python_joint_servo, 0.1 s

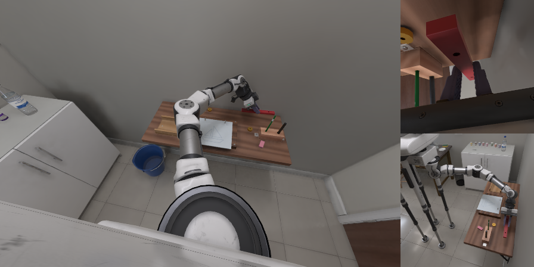R joints -26 85 94 61 -127 -61 -114, 890 -211 85, 1 -69 -72, 100 1 0, 21. Torso joints 625. Base. Camera 244 14 626, 60 11 -79, 18 -98 0
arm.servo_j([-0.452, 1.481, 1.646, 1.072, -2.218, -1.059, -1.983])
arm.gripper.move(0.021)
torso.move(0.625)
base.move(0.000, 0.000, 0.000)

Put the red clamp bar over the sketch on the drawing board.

arm.servo_j([-0.554, 1.471, 1.636, 1.154, -2.205, -1.081, -1.966])
arm.gripper.move(0.000)
